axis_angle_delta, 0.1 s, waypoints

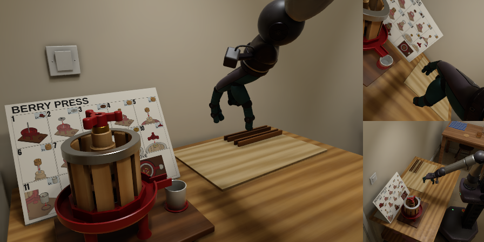R 482 19 226, -2 -17 -99, 99 -17 1, 74, tips 15 2 124, 24 91 125, 6 92 125, -10 40 66, -21 39 60. Base. Camera 187 526 402, 64 -71 -29, -75 -66 -3

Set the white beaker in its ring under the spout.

position: -1.3 -1.0 1.1; rotation: -0.62 0.78 -0.05 0.7; gripper: 7.5; thumb: 0.0 0.0 0.0; index: 0.0 0.1 0.0; middle: 0.0 0.1 0.0; ring: 0.0 0.0 0.0; little: 0.0 0.0 0.0
base: 0.0 0.0 0.0
